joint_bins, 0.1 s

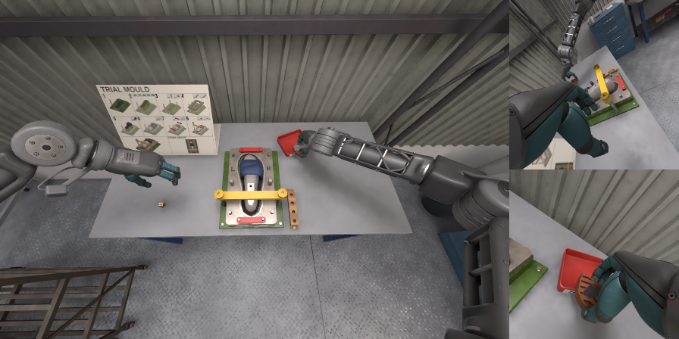R joints 85 43 -108 90 50 -50 70, 638 -209 51, -1 0 -100, 100 -3 -1, 47, tips 15 15 124, 23 78 125, 6 77 125, -10 42 56. L joints 103 83 -100 122 118 -64 -46, 408 264 233, 0 0 -100, -19 98 0, 59, tips 15 -9 125, 24 -84 125, 6 -84 125, -10 -40 66. Torso joints 347. Base. Head 0 63. Camera 223 0 678, 45 0 -89, 0 -100 0

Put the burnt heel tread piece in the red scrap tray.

122 115 132 107 129 127 128 85 128 128 128 128 128 128 128 128 128 128 128 128 126 128 126 128 126 131 126 157 128 128 128 128 128 128 128 128 128 128 128 128 134 128 128 128 128 128
